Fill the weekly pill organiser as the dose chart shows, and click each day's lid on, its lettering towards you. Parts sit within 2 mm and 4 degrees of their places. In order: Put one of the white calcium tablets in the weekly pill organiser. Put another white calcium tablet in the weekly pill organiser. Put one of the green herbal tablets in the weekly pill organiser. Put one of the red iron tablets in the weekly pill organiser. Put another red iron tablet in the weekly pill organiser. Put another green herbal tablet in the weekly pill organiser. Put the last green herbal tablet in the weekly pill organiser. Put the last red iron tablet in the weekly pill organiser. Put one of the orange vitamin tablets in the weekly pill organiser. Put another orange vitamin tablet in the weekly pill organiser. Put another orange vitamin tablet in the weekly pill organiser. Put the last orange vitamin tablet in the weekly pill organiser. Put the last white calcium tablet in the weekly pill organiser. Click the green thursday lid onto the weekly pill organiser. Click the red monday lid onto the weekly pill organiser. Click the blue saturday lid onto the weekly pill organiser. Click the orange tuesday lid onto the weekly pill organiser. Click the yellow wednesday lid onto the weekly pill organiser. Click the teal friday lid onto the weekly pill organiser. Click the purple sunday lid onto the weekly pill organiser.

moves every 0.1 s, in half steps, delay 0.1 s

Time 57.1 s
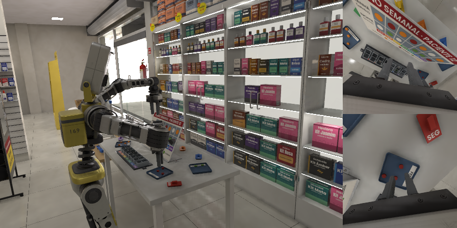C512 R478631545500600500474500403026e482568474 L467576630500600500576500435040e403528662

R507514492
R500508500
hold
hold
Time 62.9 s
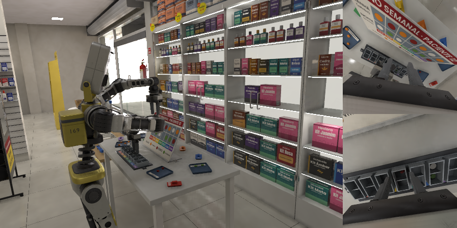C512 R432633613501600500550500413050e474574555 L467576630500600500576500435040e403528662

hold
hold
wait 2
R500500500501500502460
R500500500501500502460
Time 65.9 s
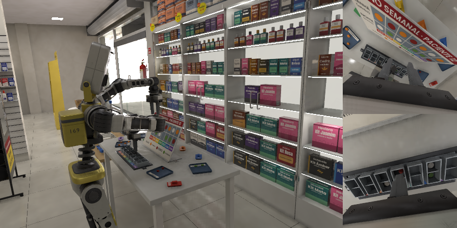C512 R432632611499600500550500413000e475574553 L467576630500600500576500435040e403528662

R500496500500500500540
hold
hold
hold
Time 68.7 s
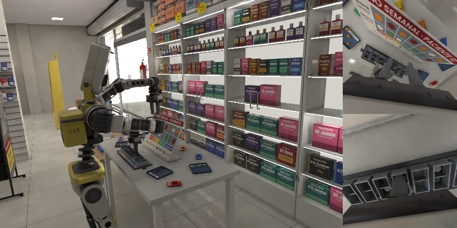C512 R432639613500600500550500413000e474577554 L467576630500600500576500435040e403528662

R503494501
R503478501
R501464502
R500460500e504484503
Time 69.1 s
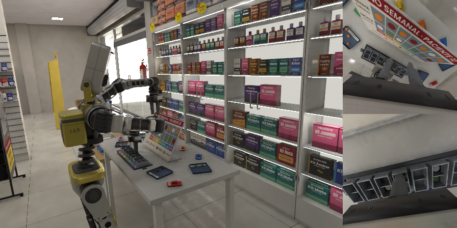C512 R433636613499600500550500413000e474576554 L467576630500600500576500435040e403528662

R500470500e503492501
R500484500
R500496500500500500540
hold
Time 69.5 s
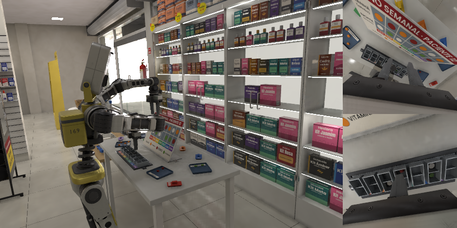C512 R433631613500600500550500413000e475574554 L467576630500600500576500435040e403528662

hold
hold
hold
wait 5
R500500500500500500460
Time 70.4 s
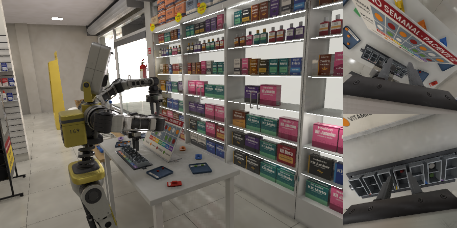C512 R433631613500600500550500413040e475574554 L467576630500600500576500435040e403528662

hold
hold
hold
R501510497
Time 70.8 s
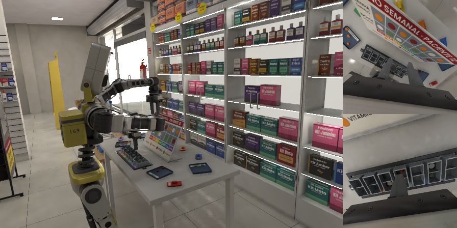C512 R433631613500600500550500413000e475574554 L467576630500600500576500435040e403528662

R503526496499500498500
R503534496
R503534496
R502526499
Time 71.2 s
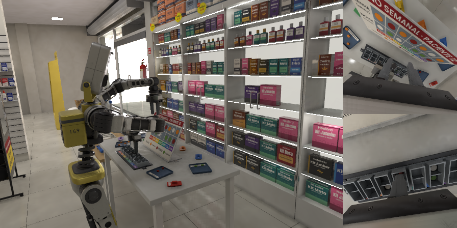C512 R433636613500600500550500413000e474576554 L467576630500600500576500435040e403528662

R500518500
R500508500
R500504500
R499504498
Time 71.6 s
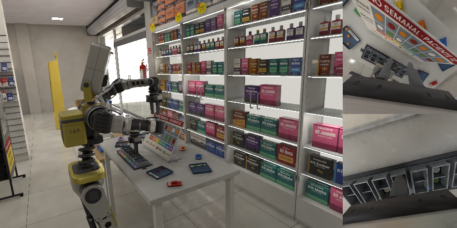C512 R433639613500600500550500413000e474577554 L467576630500600500576500435040e403528662

R498504496
R496504493
R496504493
R494506492
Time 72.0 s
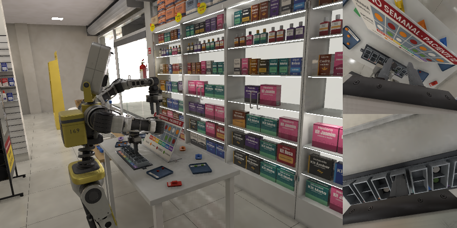C512 R433639612501600500550500413000e474577554 L467576630500600500576500435040e403528662

R495506494
R497506495
hold
R499496498
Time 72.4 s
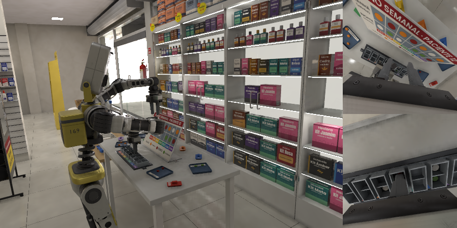C512 R432639611500600500550500413000e474577553 L467576630500600500576500435040e403528662

R499480498
R500464500
R500458500
R500468500
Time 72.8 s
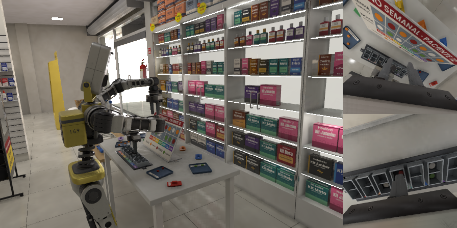C512 R432634611500600500550500413000e475576553 L467576630500600500576500435040e403528662

hold
R500498500500500500540
hold
hold
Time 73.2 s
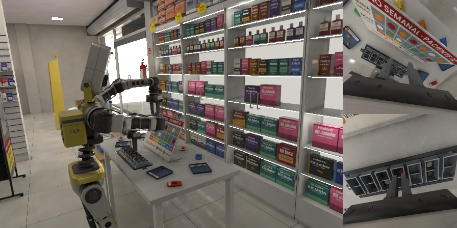C512 R432631611500600500550500413025e475573554 L467576630500600500576500435040e403528662

hold
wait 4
R500500500500500500460
hold
hold
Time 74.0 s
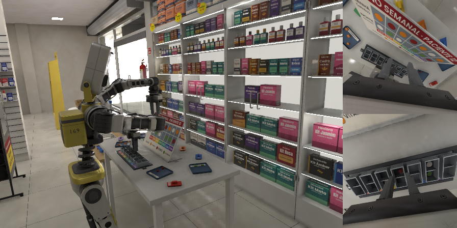C512 R432631611500600500550500413016e475573554 L467576630500600500576500435040e403528662

hold
R500510500
R500528500
R500540500
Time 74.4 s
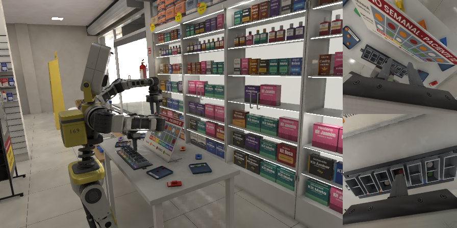C512 R432632611501600500550500413000e475574554 L467576630500600500576500435040e403528662

R501542502
R501534502
R500522500501498502500
R500510500
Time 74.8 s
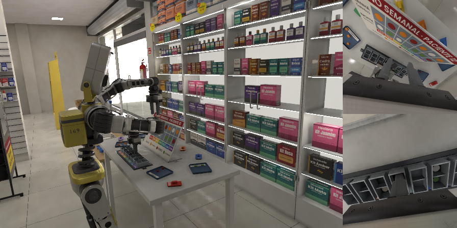C512 R432640611500600500550500413000e474578553 L467576630500600500576500435040e403528662

R502504499500500500500
R500504500
R499504503
R499504507
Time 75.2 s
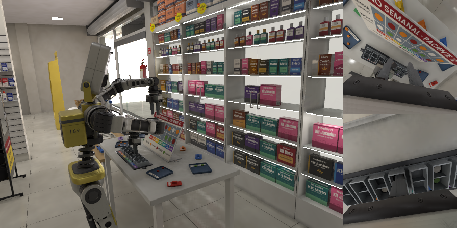C512 R432641611500600500550500414000e474578553 L467576630500600500576500435040e403528662

R497504508
R497504508
R497504508
hold
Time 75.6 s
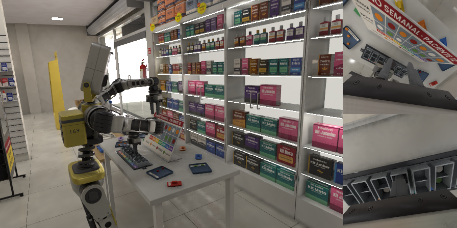C512 R432641613500600500550500414000e473578554 L467576630500600500576500435040e403528662

hold
R499492503
R499472503
R500456500
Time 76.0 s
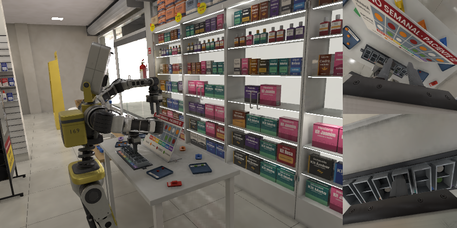C512 R431640613500600500550500413000e473578555 L467576630500600500576500435040e403528662

R502452499
R500462500
hold
R500496500500500500540
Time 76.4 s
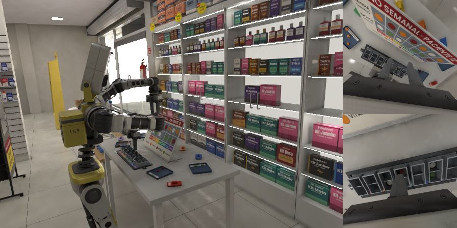C512 R431631613500600500550500414000e474573555 L467576630500600500576500435040e403528662

R500500500
hold
hold
hold
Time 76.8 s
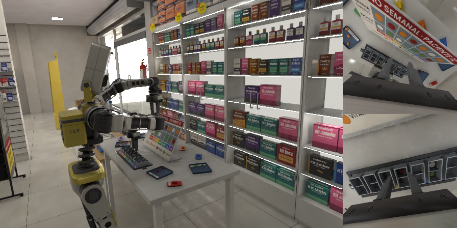C512 R431631613500600500550500414040e474573555 L467576630500600500576500435040e403528662

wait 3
R514500479500500500486
R529498456e529508456
R547498429e546504427
R559498412e552496409
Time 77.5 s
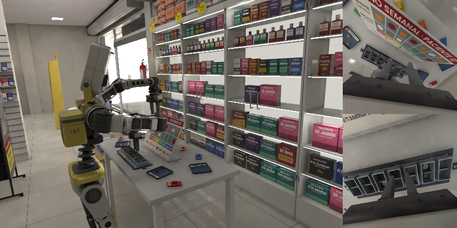C512 R435630607500600500550500414026e477573551 L467576630500600500576500435040e403528662

R567496401e551492393
R568494399
R568496399498500501500
R569496398
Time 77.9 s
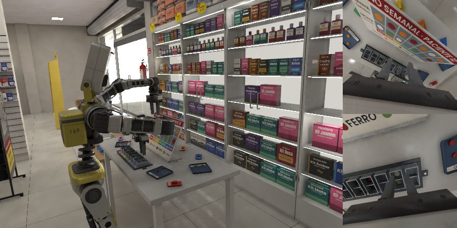C512 R449630586500600501550501413026e488572529 L467576630500600500576500435040e403528662

R569496398
R568496399
R567500401
R561506409497502499500
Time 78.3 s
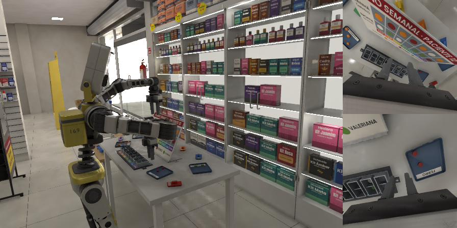C512 R464629564500600500550501414026e490569500 L467576630500600500576500435040e403528662

R543516434
R524524463
R512522485
R504514496500500500500
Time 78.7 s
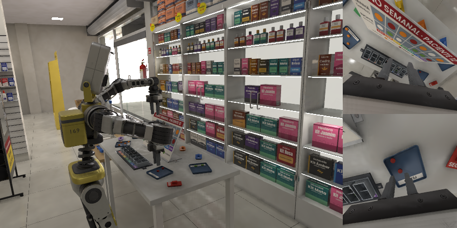C512 R472632552500600500550500413026e486568482 L467576630500600500576500435040e403528662

R500506500
hold
hold
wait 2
R499520503
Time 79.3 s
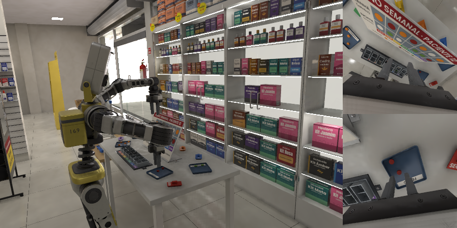C512 R472634552500600500550500413026e486568482 L467576630500600500576500435040e403528662

R500538504
R499538503
R500528500
R500518500
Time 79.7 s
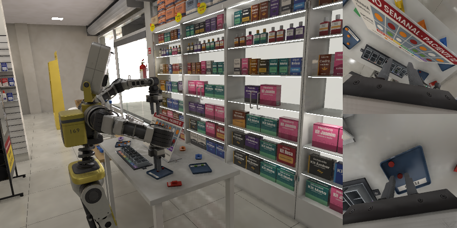C512 R472640553500600500549500413026e486571483 L467576630500600500576500435040e403528662

R500510500
R500504500
hold
hold
R500500500500500500497
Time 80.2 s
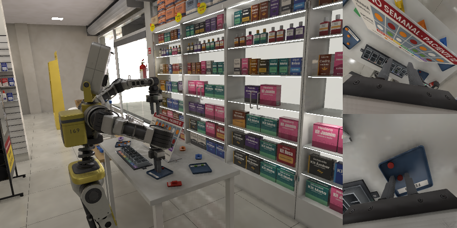C512 R472642552500600500550500413026e485572483 L467576630500600500576500435040e403528662

hold
R500500500500500500497
hold
R500500500500500500497
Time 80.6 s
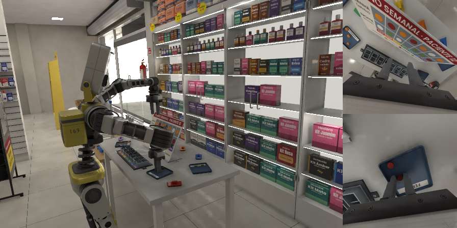C512 R472642552500600500550500413020e485572483 L467576630500600500576500435040e403528662

hold
R500500500500500500497
hold
R500500500500500500497
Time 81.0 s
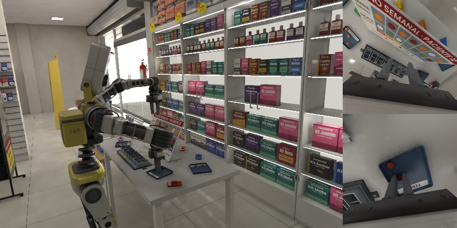C512 R472642552500600500550500413015e485572483 L467576630500600500576500435040e403528662

hold
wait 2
R498472501
R492446506
R469438527
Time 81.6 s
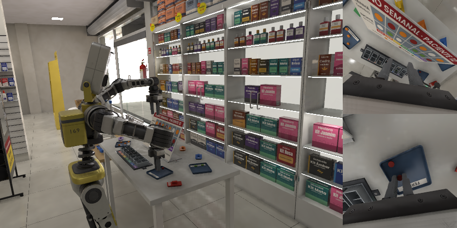C512 R472638553500600500549500413014e485571483 L467576630500600500576500435040e403528662

R441448548e523486564
R423468561
R416488565
R415504567
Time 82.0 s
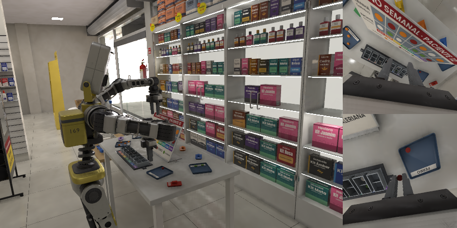C512 R459629563500600500550500413014e490569495 L467576630500600500576500435040e403528662

R421512565
R438524547
R463530528
R484526513
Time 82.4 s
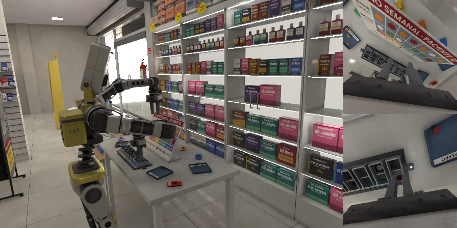C512 R444633575500600499549499413014e490574517 L467576630500600500576500435040e403528662

R497518504
hold
R500502500
R500500500
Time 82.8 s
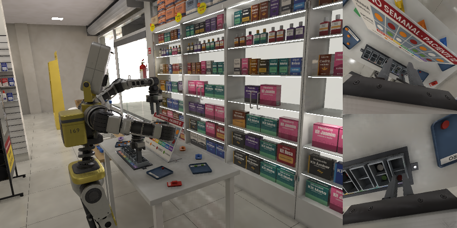C512 R443636576500600500549500413014e489577520 L467576630500600500576500435040e403528662

hold
hold
R499502498502498499500
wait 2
R500500500500500500536
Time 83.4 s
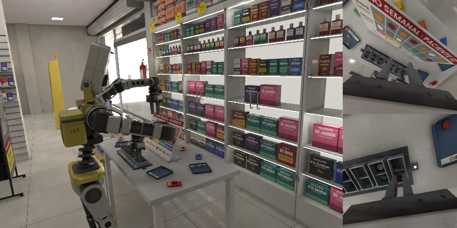C512 R443636575500600501550500414014e489577519 L467576630500600500576500435040e403528662

hold
hold
hold
R500498500
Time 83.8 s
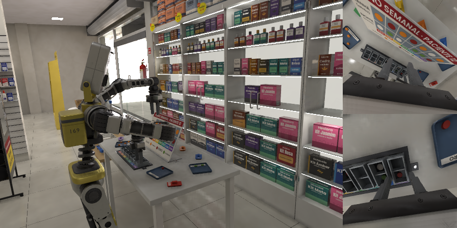C512 R443636575500600501550500414050e489577519 L467576630500600500576500435040e403528662

R500480500
R500462500
R500470500
hold
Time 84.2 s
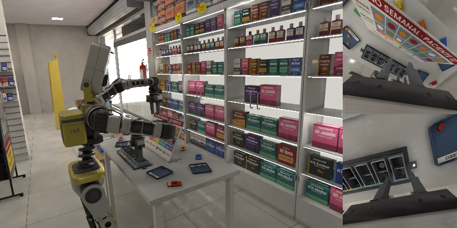C512 R443631575500600501550501414050e489575520 L467576630500600500576500435040e403528662

hold
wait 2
R514490493500504500500
R531478482500510500500
R546468472500520500500
